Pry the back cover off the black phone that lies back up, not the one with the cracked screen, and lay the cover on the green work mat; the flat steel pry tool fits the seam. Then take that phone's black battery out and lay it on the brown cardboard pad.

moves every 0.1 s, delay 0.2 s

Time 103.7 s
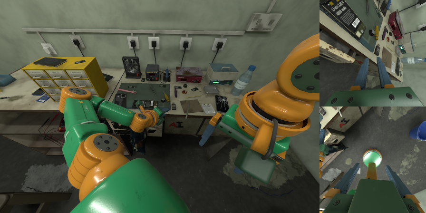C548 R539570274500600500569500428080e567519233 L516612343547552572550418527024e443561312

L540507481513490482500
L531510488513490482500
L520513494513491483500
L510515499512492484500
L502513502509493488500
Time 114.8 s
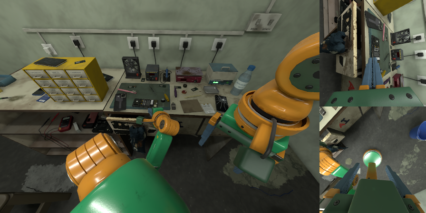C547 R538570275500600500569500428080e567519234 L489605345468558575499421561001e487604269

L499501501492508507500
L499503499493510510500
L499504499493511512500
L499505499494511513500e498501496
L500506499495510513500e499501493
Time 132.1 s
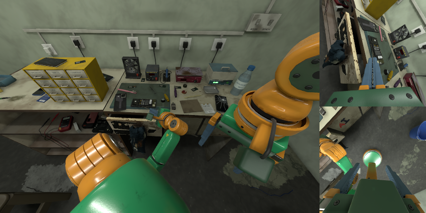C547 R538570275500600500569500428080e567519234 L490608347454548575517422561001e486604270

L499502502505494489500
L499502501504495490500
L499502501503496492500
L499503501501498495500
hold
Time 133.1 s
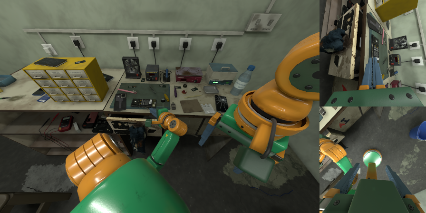C547 R538570275500600500569500428080e567519234 L490608348455546577494413548001e485604268

L499509503511504498500
L498509504512505499500
L498509504513505500500
L498509504513506500500
L498507503512506501500
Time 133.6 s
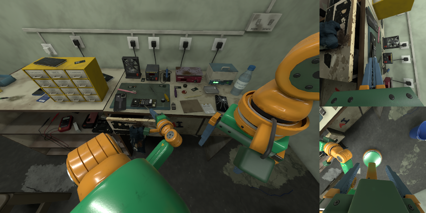C547 R538570275500600500569500428080e567519234 L490612349460528587494404528001e475606263

L499503502510504501500
L499499501507502501500
L499496501
L500497500502500501500
hold
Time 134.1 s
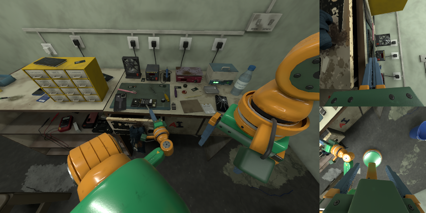C547 R538570275500600500569500428080e567519234 L489614351466511594497401510001e469606263

hold
hold
L497499499
L495499498501500500500
L493499498
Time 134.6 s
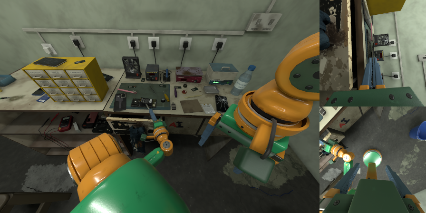C547 R538570274500600500569500428080e567519234 L489614351466509594498400509001e468606263

L491499498
L489499498
L490498498499499500500
L493496499495499499500
L496494500490500498500e499500501
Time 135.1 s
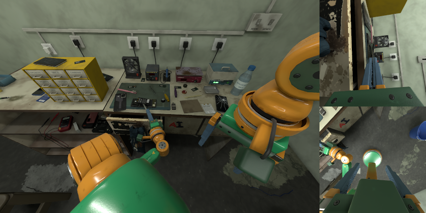C547 R538570274500600500569500428080e567519234 L484614351466510594498400509001e464605262

L498493500486500497500
L499492501485499496500
L500490501485499496500
L501489499485500496500
L502490496487500497500
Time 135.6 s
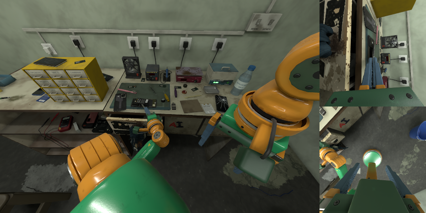C547 R538570275500600500569500428080e567519234 L483610352467536587491407535001e468606265

L504492493490499498500
L505495489493499499500
L506497487497499500500
L505499488499499501500
L503499491499499500500
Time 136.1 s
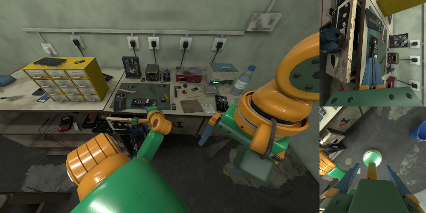C547 R538570274500600500569500428080e567519234 L485607348468551580488415551001e476606269

L501499495
hold
L500500499
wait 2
L501500498499500500500
L502501497498500500500
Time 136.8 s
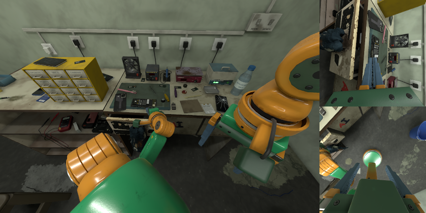C547 R538570274500600500569500428080e567519234 L486606346468552579488415551001e478606268

L503501494
L504500491500499500500
L505498488502499501500
L506495486504499502500
L505494487504499501500
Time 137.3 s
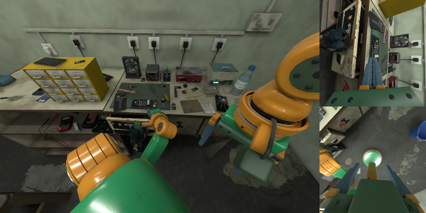C547 R538570274500600500569500428080e567519234 L488606343466551579489414551001e478606266

L504495489504499501500
L503497493
hold
hold
hold
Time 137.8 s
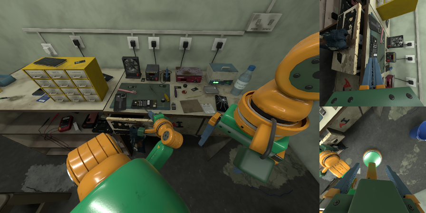C547 R538570275500600500569500428080e567519234 L490604338464546581489412546001e479605263

L501500499503502500500
L504500498506505500500
L509500496510509501500
L514500495514512501500
L520501495517516500500
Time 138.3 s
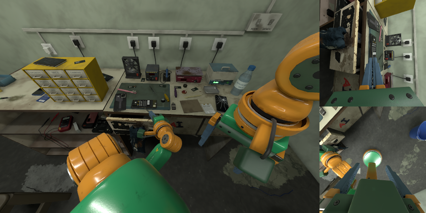C547 R538570274500600500569500428080e567519234 L492604338470539587493408538001e472605260

L527502496518520499500
L537503499515522499500
L545505503512524499500e483498520
L553507507509525499500
L558509510506525499500
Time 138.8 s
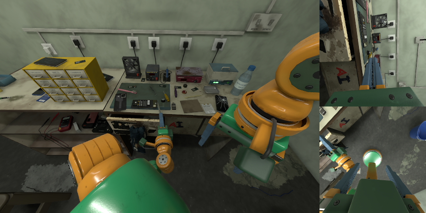C547 R538570275500600500569500428080e567519234 L509606337505510599500401511001e457604262

L557511511505523499500
L551513511504520499500
L541516511502514499500
L530518511501509499500
L518517508
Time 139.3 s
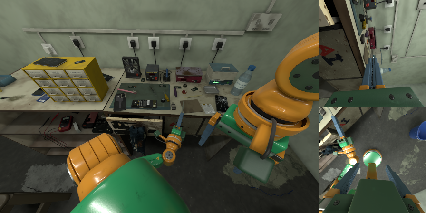C547 R538570275500600500569500428080e567519234 L537613343540500591500400500001e463605275

L509514506
L504510503
L502505501
L500502500
hold
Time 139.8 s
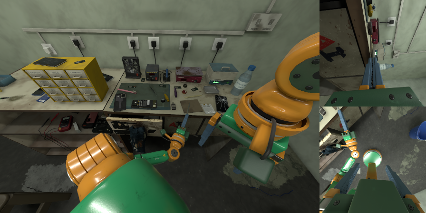C547 R538570274500600500569500428080e567519234 L542619346544499590499400499001e468605278

hold
L500501499499500501523
hold
hold
hold
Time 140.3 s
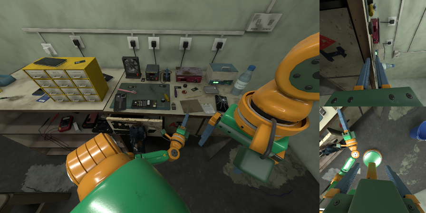C547 R538570275500600500569500428080e567519234 L542620346544500590500400500024e468605278

hold
L498499496
L496499492
L493498487500501501500
L490497483500502502500
L490493482498504506500
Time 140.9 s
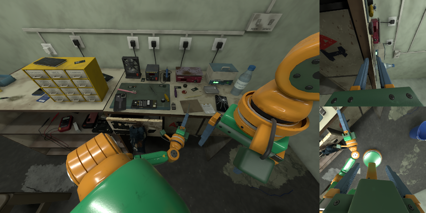C547 R538570274500600500569500428080e567519234 L541619344544501590500400500024e466605276

L491489484496507510500
L494484489495511514500e472491509
L497482494494513518500e474486525
L500485497493515520500
L503489498492516521500
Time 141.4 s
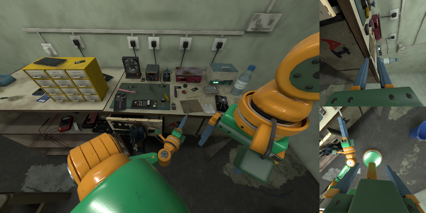C547 R538570275500600500569500428080e567519234 L536614337554516582519402507024e452601279

L505495499491517521500
L505499500491517522500
L503501502491516522500
L502501502491515522500
L502501502491516521500
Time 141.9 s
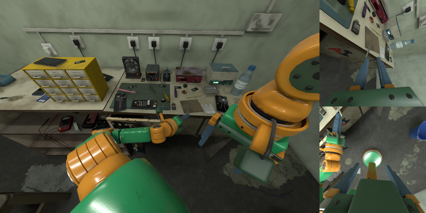C548 R538570274500600500569500428080e567519233 L538611337562552559559420508024e450586303

L502501501491516521500
L501500501490516522500
L501500501490516522500
L501500501491516521500
L501500501491516521500
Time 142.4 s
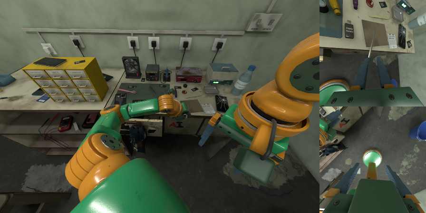C548 R538570274500600500569500428080e567519233 L538612339546583531588452496024e463576315

L501503502492516521500
L501507504492516520500
L501510504493514519500
L501510504495512516500
L501508503497509511500
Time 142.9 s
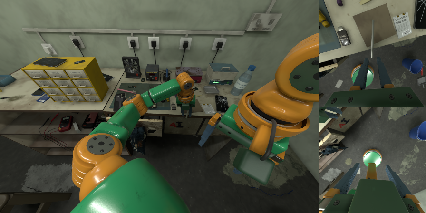C548 R538570274500600500569500428080e567519233 L538614341515599506595487473024e486567317

L500506502499505507500
L499503500500502503500
hold
L500500499
hold
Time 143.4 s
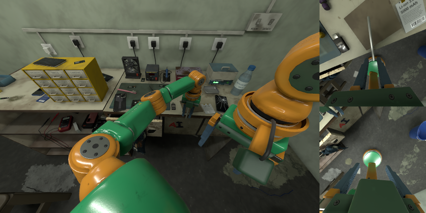C548 R538570274500600500569500428080e566519233 L538617343500600499593500462024e496563315

hold
hold
hold
L499499498
L499499497
hold
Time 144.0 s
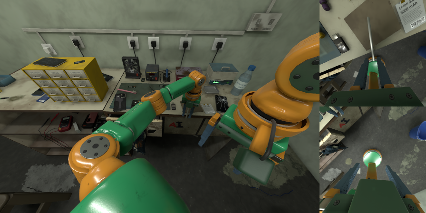C548 R538570274500600500569500428080e567519233 L539617343500600500593500463024e496563315

hold
hold
L500502499500499500495
L500504499
L501506499500499500500
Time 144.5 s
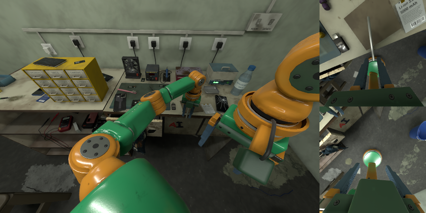C548 R538570274500600500569500428080e567519233 L539617343500600500593500463019e496563314

L501507500501498500500
L500505499
L500503498
L499501498500500500500
L499500498
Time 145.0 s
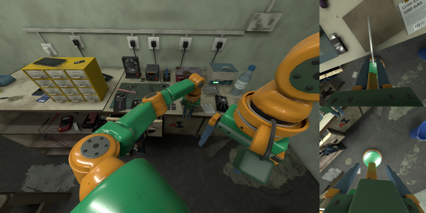C548 R538570274500600500569500428080e567519233 L539620343500600500594500465019e497564314

hold
L500500498500500500481
hold
L499499498
hold
hold
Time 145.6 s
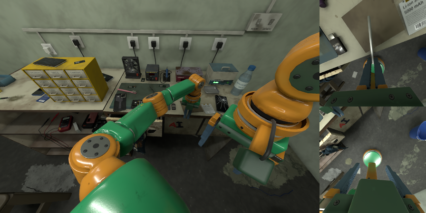C548 R538570274500600500569500428080e567519233 L539621343500600500594500465007e497564314

hold
L500496498
L500493498
L498487498500499500500
L496483499500497500500
L491481500500492500500
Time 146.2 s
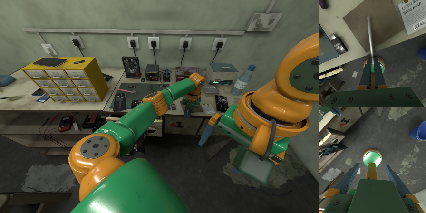C548 R538570274500600500569500428080e567519233 L539619343500600500594500465007e497563314

L485482501500487500500
L480487503500481500500
L478492504500476501500
L479496503499474501500
L480500503499473501500
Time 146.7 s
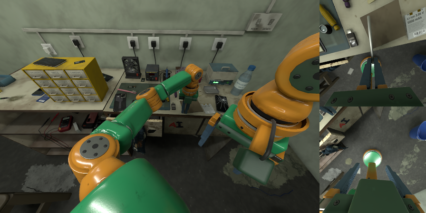C548 R538570274500600500569500428080e567519233 L532610345501600500599499489007e489562318

L481501503500472501500
L482501503500472500500
L482501503500472500500e484500503
L481502503500472501500
L481502503500471501500e485499502
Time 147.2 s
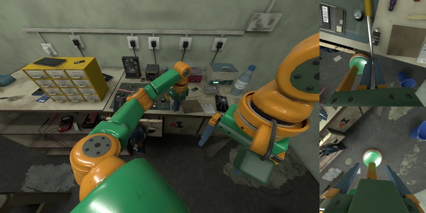C548 R538570274500600500569500428080e567519233 L522610348501600500592499540007e480564319

L482502502500472500500e485499502
L482501502500472500500
L482501503500472501500
L482502503500472501500
L482502503500472500500
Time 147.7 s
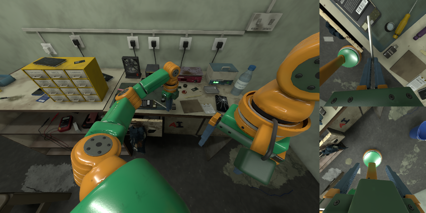C548 R538570274500600500569500428080e567519233 L512611350501600500558500581007e472564320

L483504502500475500500
L485506502500479501500
L489508501500485501500
L492509500500490500500
L495508499
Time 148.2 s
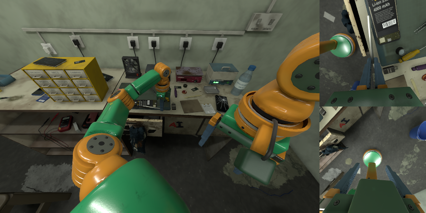C548 R538570274500600500569500428080e567519233 L504614352500600500516500599007e466566319

L497506499
hold
hold
hold
hold
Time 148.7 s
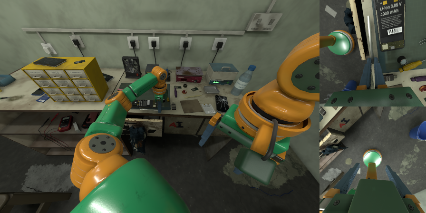C548 R538570274500600500569500428080e567519233 L502618353500600500510500599007e464567318

L500502499
L500505499
L500507499
L500507500
L500506499
L500504498
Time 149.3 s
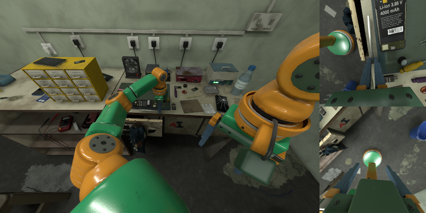C548 R538570274500600500569500428080e567519233 L502620353500600500510500599007e465568318

hold
hold
hold
L500501498500500500510
L500500498500500500505
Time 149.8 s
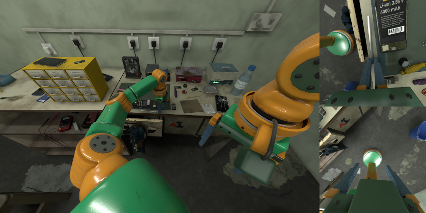C548 R538570274500600500569500428080e567519233 L502621353500600500511500599007e465568318

L500497498
L500494498
L498489500500499499500
L495485501500499497500
L488483505500498495500
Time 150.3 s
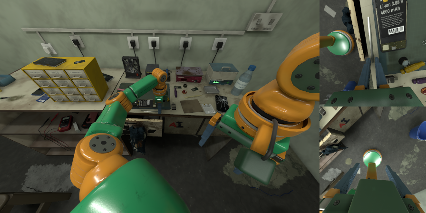C548 R538570274500600500569500428080e567519233 L502619353501600500510500599012e464567318

L481484510501497493540
L472488515501496490540
L464492519500496489540
L460496521501495489532
L460500521501495489500
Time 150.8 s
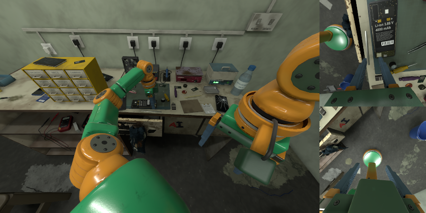C548 R538570274500600500569500428080e567519233 L490612361516599500504499600053e454563317

L467503517501497492500
L477505511501498495500
L487506505501498498500
L495505501
L499503499
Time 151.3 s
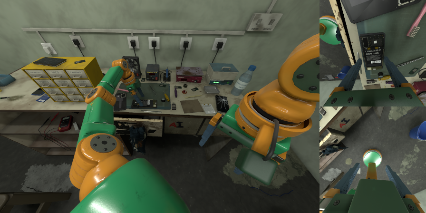C548 R539570274500600500569500428080e568519233 L475613369531595502498499600067e452560316

L500501498500500500500
hold
hold
hold
hold
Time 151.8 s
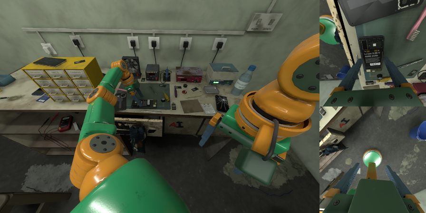C548 R539570274500600500569500428080e567519233 L474614369531595502498499600067e453561317

hold
L501499497
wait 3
L500502498
L500506498
L500508498
